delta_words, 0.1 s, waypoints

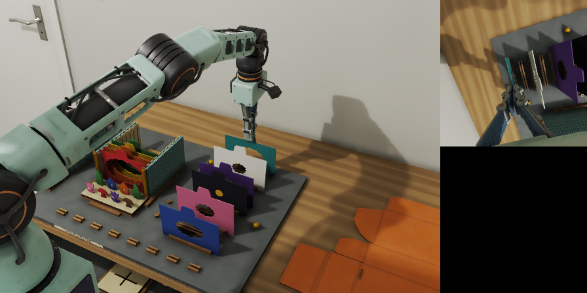R 81 674 1053, 3 100 7, -47 8 -88, 1. Base. Camera 1620, 0 56 83, 100 0 0

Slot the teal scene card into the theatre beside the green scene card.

R left 10 up 70 tipaway 0 close 1 B500500500
